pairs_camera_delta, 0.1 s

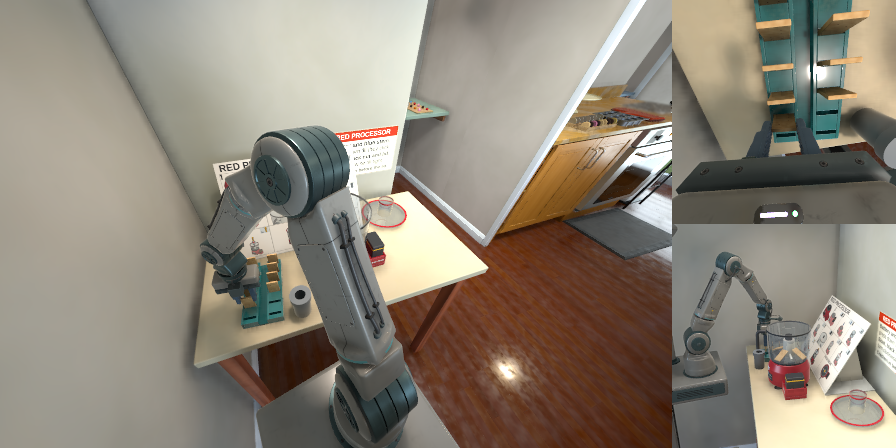R -268 221 671, 0 75 66, 98 -14 17, 34. Base. Camera 684, 0 -75 -66

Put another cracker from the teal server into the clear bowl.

position x=+0 y=-6 z=-5 rotation rx=+0.1 ry=+0.0 rz=+0.0 grip=-2 | base forward=+0 left=+0 turn_left=+0.0
